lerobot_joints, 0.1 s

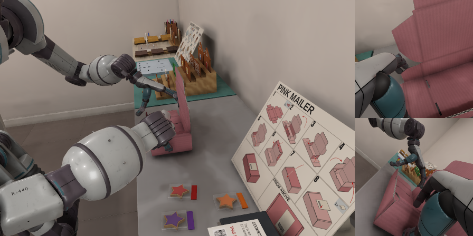R joints 42 58 -41 114 107 -41 -70, 571 -138 61, 25 42 -87, 6 89 44, 34, tips 22 20 153, 22 94 154, 9 55 84. L joints 34 47 -36 131 26 -70 65, 563 121 48, 5 -35 -94, -100 -4 -3, 119, tips 21 34 138, 29 -154 136, 5 -154 140. Torso joints 513. Base. Camera 518 -1003 571, 10 89 -45, 99 -15 -9
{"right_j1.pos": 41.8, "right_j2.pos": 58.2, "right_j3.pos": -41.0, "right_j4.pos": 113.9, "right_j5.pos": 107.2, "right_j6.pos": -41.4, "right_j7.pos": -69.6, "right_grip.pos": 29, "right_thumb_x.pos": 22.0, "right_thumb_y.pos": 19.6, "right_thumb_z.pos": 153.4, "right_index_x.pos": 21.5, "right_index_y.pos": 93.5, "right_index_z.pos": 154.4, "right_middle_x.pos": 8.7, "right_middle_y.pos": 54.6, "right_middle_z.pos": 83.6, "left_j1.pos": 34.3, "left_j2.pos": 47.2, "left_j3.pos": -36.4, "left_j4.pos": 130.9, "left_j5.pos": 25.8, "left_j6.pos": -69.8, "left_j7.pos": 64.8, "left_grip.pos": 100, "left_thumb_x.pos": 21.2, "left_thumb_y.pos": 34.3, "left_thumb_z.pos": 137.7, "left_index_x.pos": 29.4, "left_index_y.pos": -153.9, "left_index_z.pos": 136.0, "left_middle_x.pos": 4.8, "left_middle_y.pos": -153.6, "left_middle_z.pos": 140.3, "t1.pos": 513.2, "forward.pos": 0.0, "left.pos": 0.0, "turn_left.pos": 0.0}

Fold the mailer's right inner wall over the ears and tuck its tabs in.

{"right_j1.pos": 41.9, "right_j2.pos": 58.0, "right_j3.pos": -41.0, "right_j4.pos": 113.8, "right_j5.pos": 107.2, "right_j6.pos": -41.5, "right_j7.pos": -69.6, "right_grip.pos": 16, "right_thumb_x.pos": 21.0, "right_thumb_y.pos": 24.6, "right_thumb_z.pos": 153.3, "right_index_x.pos": 22.5, "right_index_y.pos": 93.5, "right_index_z.pos": 154.4, "right_middle_x.pos": 8.7, "right_middle_y.pos": 54.6, "right_middle_z.pos": 84.6, "left_j1.pos": 35.0, "left_j2.pos": 47.1, "left_j3.pos": -36.8, "left_j4.pos": 130.0, "left_j5.pos": 28.6, "left_j6.pos": -70.1, "left_j7.pos": 63.8, "left_grip.pos": 100, "left_thumb_x.pos": 21.3, "left_thumb_y.pos": 34.1, "left_thumb_z.pos": 137.8, "left_index_x.pos": 29.6, "left_index_y.pos": -152.3, "left_index_z.pos": 137.2, "left_middle_x.pos": 6.2, "left_middle_y.pos": -144.5, "left_middle_z.pos": 144.7, "t1.pos": 512.8, "forward.pos": 0.0, "left.pos": -0.1, "turn_left.pos": 0.0}
